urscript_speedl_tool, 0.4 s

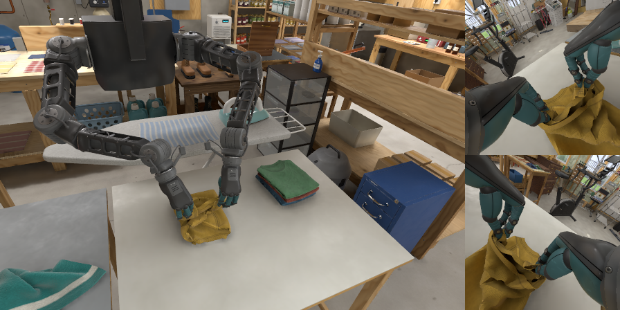R -115 650 600, 6 98 17, 59 10 -80, 0, tips 18 42 124, 23 53 127, 8 50 125, -13 47 122. L -2 646 644, -18 98 6, -18 -9 98, 0, tips 16 -37 125, 22 -50 126, 6 -49 125, -13 -47 122. Base. Camera 740, 3 57 82, 100 -5 0

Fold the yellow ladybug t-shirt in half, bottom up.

speedl(in_tool([0.001, 0.002, 0.003, 0.00, 0.00, 0.00]), a=5) # right
rq_move(255) # right
set_thumb([0.000, 0.000, 0.000]) # right
set_index([0.000, 0.000, 0.000]) # right
set_middle([0.000, 0.000, 0.000]) # right
set_ring([0.000, 0.000, 0.000]) # right
speedl(in_tool([0.000, 0.000, 0.000, 0.00, 0.00, 0.00]), a=5) # left
rq_move(255) # left
set_thumb([0.000, 0.000, 0.000]) # left
set_index([0.000, 0.000, 0.000]) # left
set_middle([0.000, 0.000, 0.000]) # left
set_ring([0.000, 0.000, 0.000]) # left
set_base([0.000, 0.000, 0.000])
